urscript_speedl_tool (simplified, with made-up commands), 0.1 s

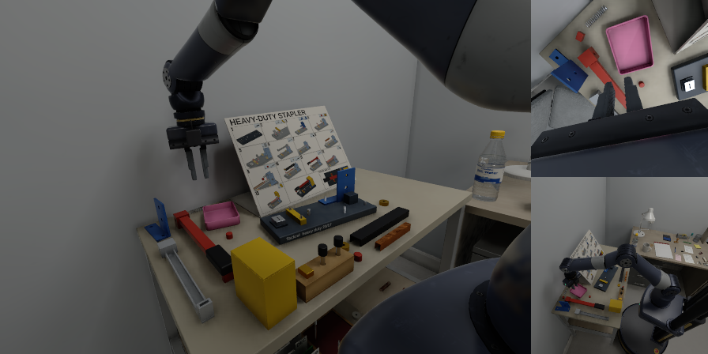R -177 172 586, 1 100 0, 95 -1 30, 18. Camera 318, -2 31 95, 100 8 0

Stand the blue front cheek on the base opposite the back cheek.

speedl(in_tool([0.073, -0.236, 0.012, 0.04, 0.01, -0.92]), a=5)
rq_move(214)
